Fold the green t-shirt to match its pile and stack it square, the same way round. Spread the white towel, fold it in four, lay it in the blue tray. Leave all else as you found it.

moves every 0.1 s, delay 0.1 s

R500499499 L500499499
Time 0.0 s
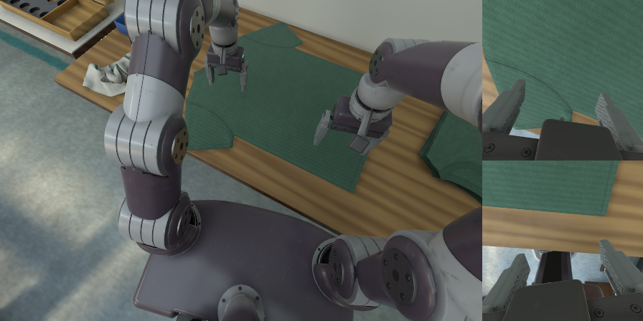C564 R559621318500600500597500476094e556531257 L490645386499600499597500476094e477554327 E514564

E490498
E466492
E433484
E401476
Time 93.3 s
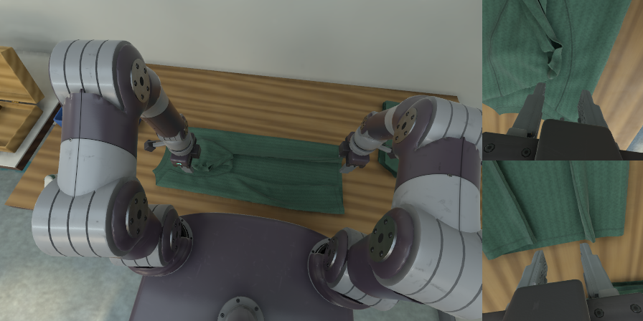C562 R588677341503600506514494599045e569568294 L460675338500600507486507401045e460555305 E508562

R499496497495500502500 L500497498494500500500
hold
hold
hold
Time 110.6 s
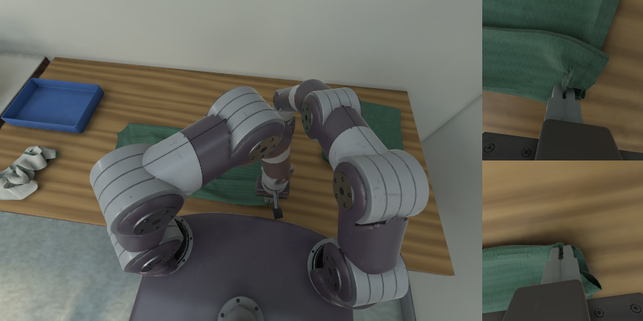C562 R535690373501600506599500487004e542586318 L524690314501600500599499487003e502568298 E508562

R485479502e493492491 L485479502
R482478502502500500500 L482478502
R479478502503500500500 L479478501
R478478502503500499500 L478478502
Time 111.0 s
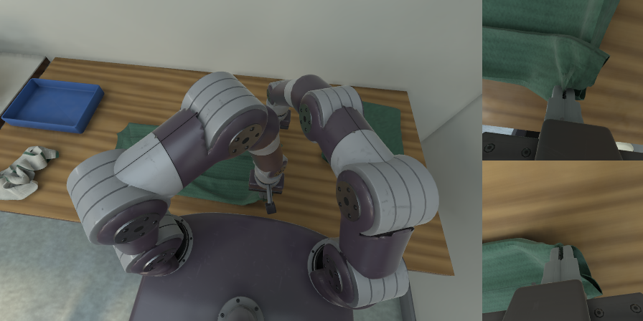C562 R528681374501600509599500487004e539582314 L517681315501600500599499487003e493560296 E508562

R478478503503500499500 L478479502
R479479503 L479480502
R481482502502499500500 L481482502
R483485502503499500500 L484486501
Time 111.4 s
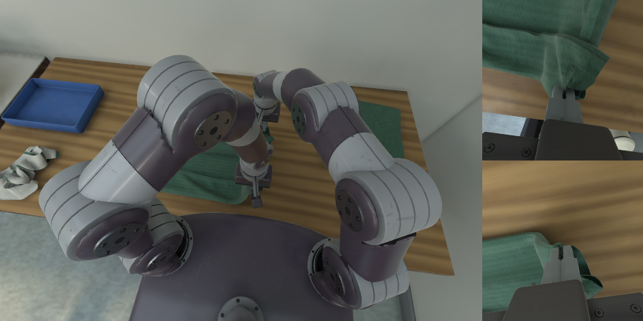C562 R519672376502599513599499487004e535578312 L508672316501600500599499487003e484552294 E508562

R488489501503500500500 L488490501
R492492501503500500500 L492493501
L496496500
hold
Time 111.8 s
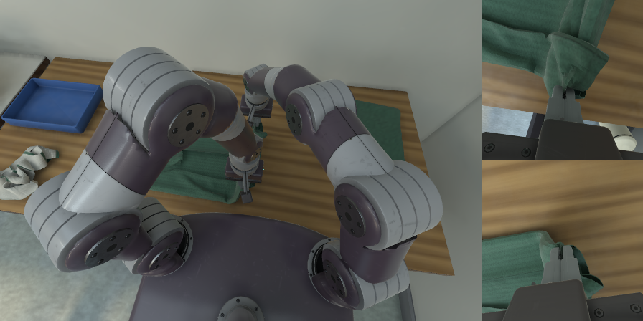C562 R514668377503599517599500487004e533576311 L503668317501600500599499487003e481550292 E508562

hold
R500499499
hold
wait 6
B500502500
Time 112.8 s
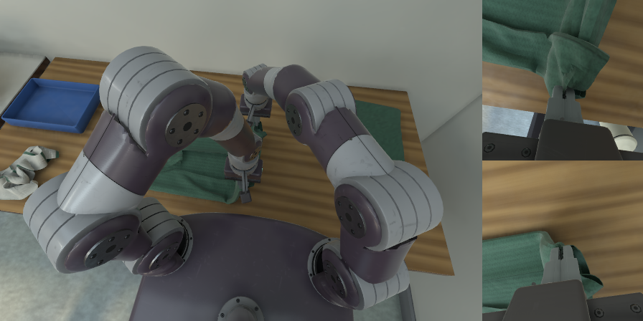C562 R514668377503599517599500487004e533576311 L503668317500600500599499487003e481550292 E508562

B500509500
B500519500
B500529500
B500539500
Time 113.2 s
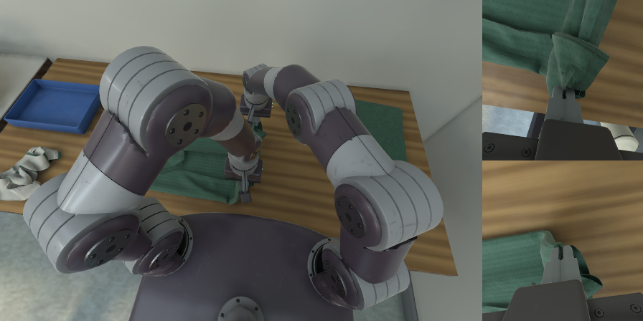C562 R513668377502599517599500487004e531576311 L502668317500600500599500487003e479550292 E508562

B500548500
B500554500
B500559500
B500564501
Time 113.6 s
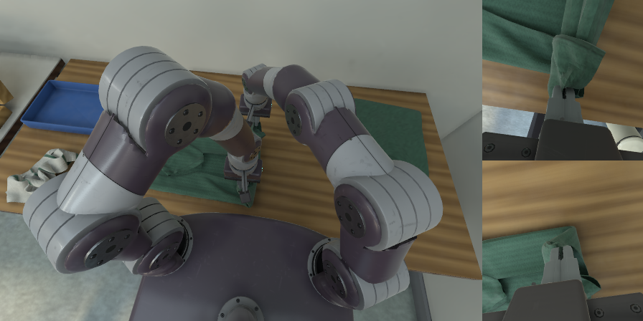C562 R514668377503599517599500487004e533576311 L503668317500600500599499487003e480550292 E508562

B500566501
B500567500
B500568500
B500566500
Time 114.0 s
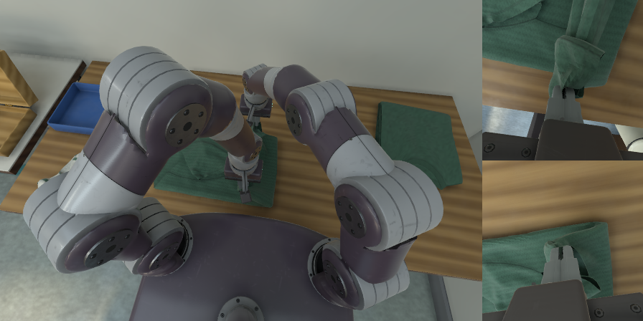C562 R514668377503599517599500487004e533576311 L503668317501600500599499487003e481550292 E508562

B500563500
B500557500
B500550501
B500543501
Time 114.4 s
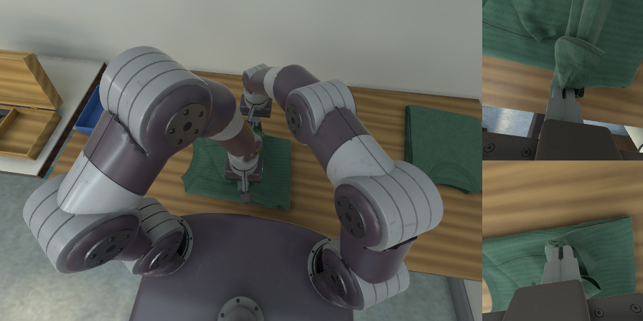C562 R515668376503599517599499487004e534576311 L504668317501600500599499487003e482550292 E508562

B500533500
B500525500
B500514500
hold
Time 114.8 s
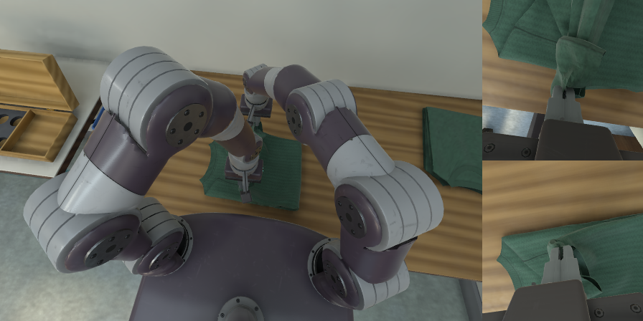C562 R515668376503599517599499487004e534576311 L504668317501600500599499487003e482550292 E508562

hold
L502499498501500501500
L500499499
hold
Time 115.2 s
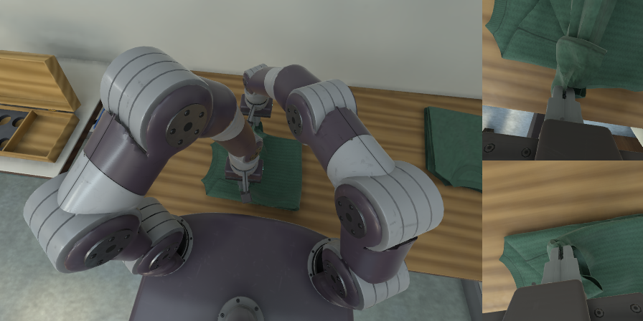C562 R514668377502599517599500487004e533576311 L503668317500600500599500487003e480550292 E508562

hold
hold
hold
hold
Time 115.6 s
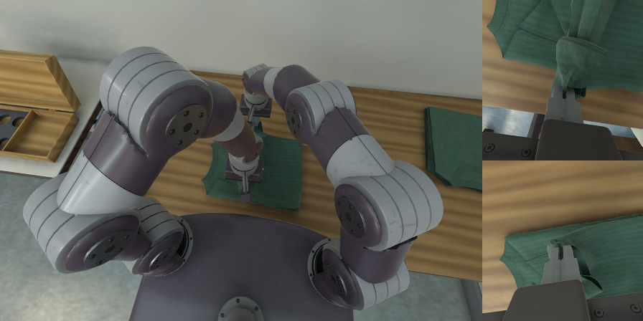C562 R514668377503599517599500487004e533576311 L503668317500600500599500487003e481550292 E508562

hold
hold
R497501499 L498502499
R495504500499500500500 L495504500
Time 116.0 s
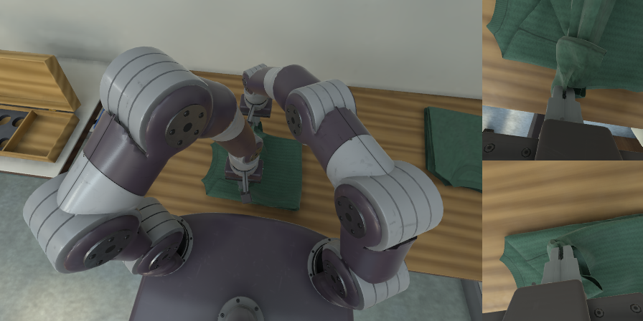C562 R514668377503599517599500487004e533576311 L503668317500600500599500487003e481550292 E508562

R492508501 L491508501
R488512501499500501500 L488512502
R486514501 L486514502
R486515501 L485515501
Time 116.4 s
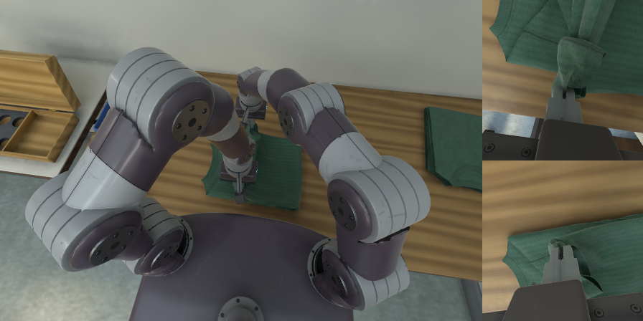C562 R510672377502599515599500487004e531580313 L499673318500600500599500487003e481552294 E508562

R487515501499500500500 L486516501
R488515501 L488515501
R490515501499500501500 L489515501e503510514
R492516500499500501500 L491516501
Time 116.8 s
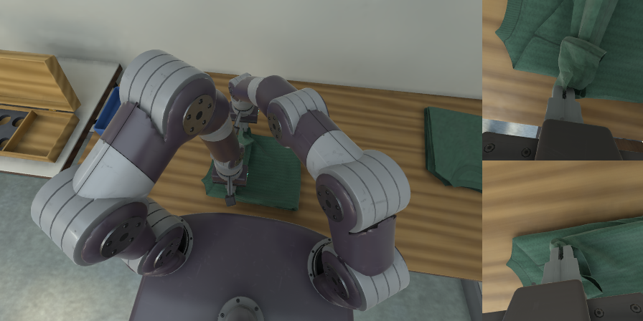C562 R504679378502599513599499487004e527586316 L493680318500600500599500487003e481556299 E508562

R492517500499500501500 L492517501
R492518500499500501500 L492518501
R493517500499500501500 L493517500
R494515500499500500500 L494515500
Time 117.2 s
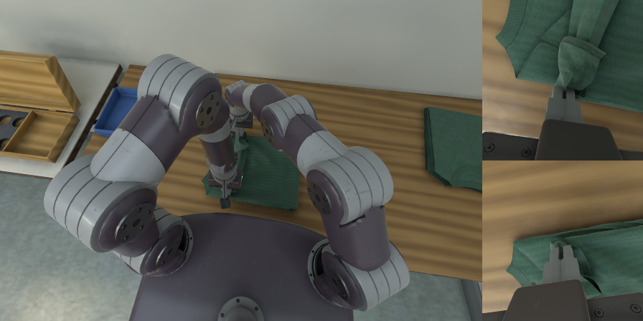C562 R500689379501599511599500487004e524595319 L489690319500600500599500487003e483564307 E508562

R496511500499500500500e497507502 L496510500e498511503
R498507500499500501500e498501503 L497507500e497508499
R499503499
hold
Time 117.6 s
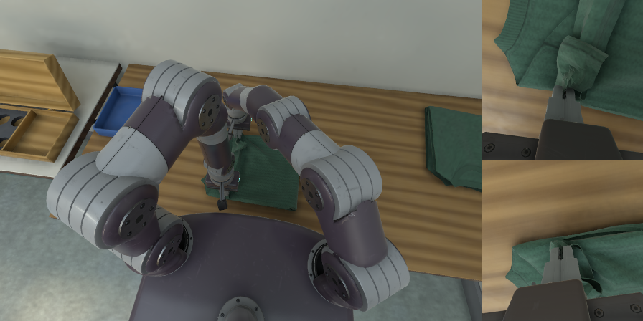C562 R499691379501600509599500487004e523596320 L488692319500600500599500487003e482566308 E508562

hold
Re500506499
hold
R500499499500500500500
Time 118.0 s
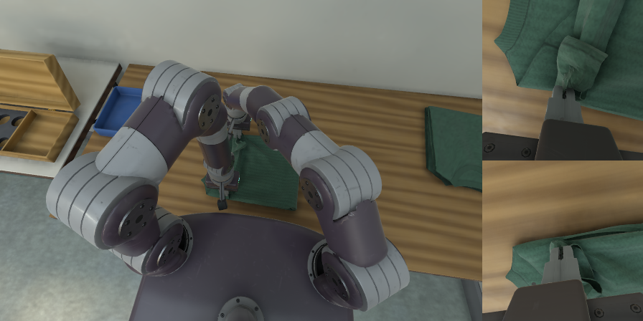C562 R499691379501600509599500487004e523597321 L488692319500600500599500487003e482566308 E508562

hold
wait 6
R500500499500500500510 L500501499500500501511
R500501499501500500524 L500502499500500500525
R500502498 L500502499500500500500
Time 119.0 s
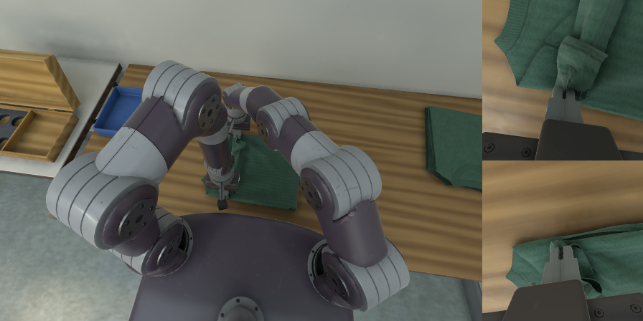C562 R499691379501600509599500486023e523597320 L488692319500600500599500487023e482567308 E508562

R499502498501500500500 L499501499
R497500498502500500500 L497500500
R494499499503500501500 L494500500
R490499499504500502500 L490500501
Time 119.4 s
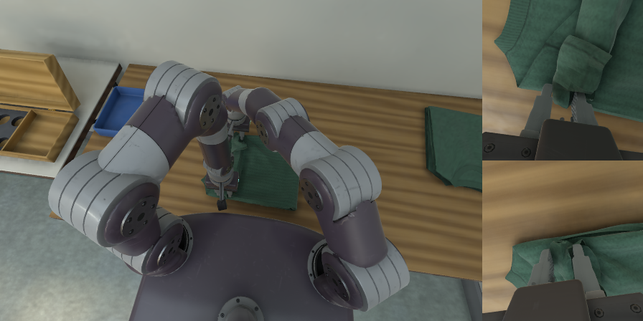C562 R498692378501599511599500486028e522597320 L487693319500600500599500487028e482567308 E508562

R486499500503500502500 L486499501
R484499500503500502500 L483499501
R484499500503500502500 L483499502
R485499500503499502500 L484499502
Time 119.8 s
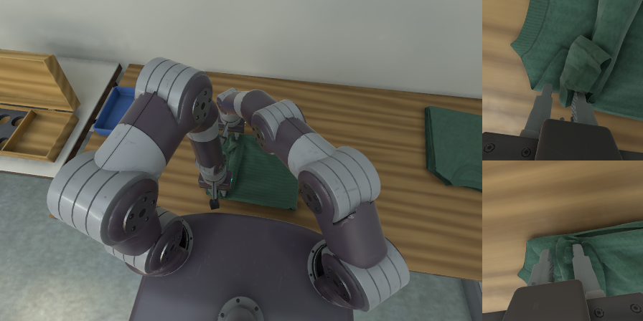C562 R492692379498599516599504486028e519598318 L481693320500600500599500487028e477567311 E508562

R486499500504499502503 L485499501500500500503
R489499500504500502500 L490499502
R494498500503500502500 L494498501
R499494499 L498494500
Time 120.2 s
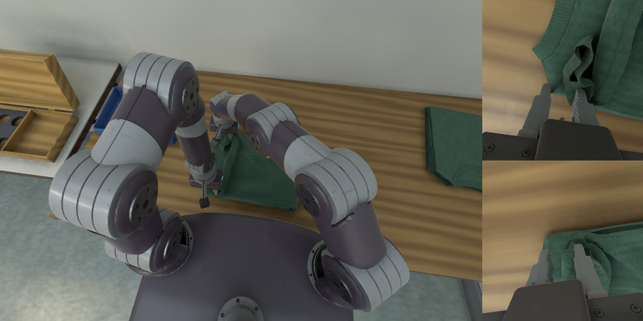C562 R487692379496598521599507487031e518598317 L475693321500600500599500487031e474566313 E508562

R503490498501500500504 L501489500500500501504
R506484498 L504483499
R509479497500500500503 L505478499500500500500
R510476497 L505475499
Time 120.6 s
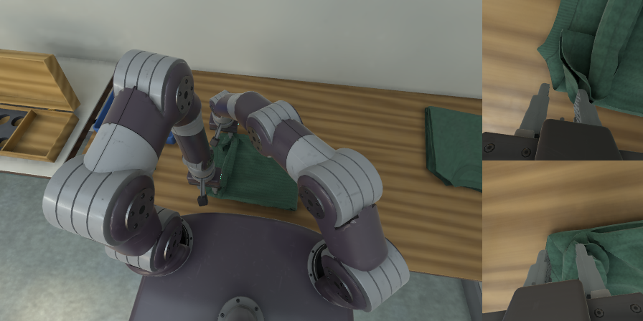C562 R487688379495597522599508487035e519594316 L475689321500600500599500487035e473563310 E508562

R509477497 L505476499500500500505
R507482498 L504482499
R505488498 L502487499
R503494499
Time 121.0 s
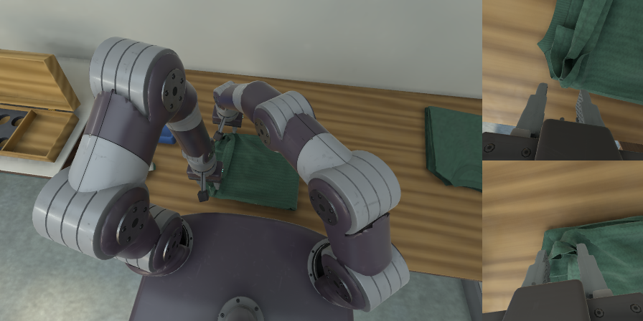C562 R491679378495597522599508487038e522585314 L477679321500600500599500487040e471554303 E508562

R501497500500500500503 L501498500
hold
hold
hold
